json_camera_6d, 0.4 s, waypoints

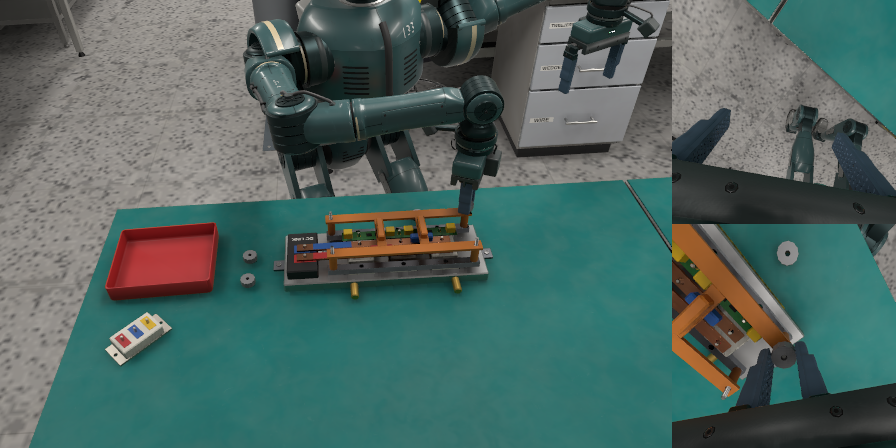R 238 -41 1056, 4 74 67, 39 -63 68, 25. L 504 -291 1164, 3 74 67, -88 33 -33, 110. Base. Camera 780, -4 -74 -67
{"right": {"position": [0.238, -0.041, 1.056], "rotation": [-0.920, -0.231, 0.315, 0.389, -0.627, 0.675], "gripper": 0.025}, "left": {"position": [0.504, -0.291, 1.164], "rotation": [0.467, 0.579, -0.669, -0.884, 0.334, -0.328], "gripper": 0.110}, "base": [0.000, 0.000, 0.000]}

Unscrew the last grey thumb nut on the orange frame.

{"right": {"position": [0.237, -0.041, 1.056], "rotation": [-0.752, -0.417, 0.511, 0.658, -0.522, 0.542], "gripper": 0.040}, "left": {"position": [0.504, -0.291, 1.164], "rotation": [0.467, 0.579, -0.669, -0.884, 0.334, -0.328], "gripper": 0.110}, "base": [0.000, 0.000, 0.000]}
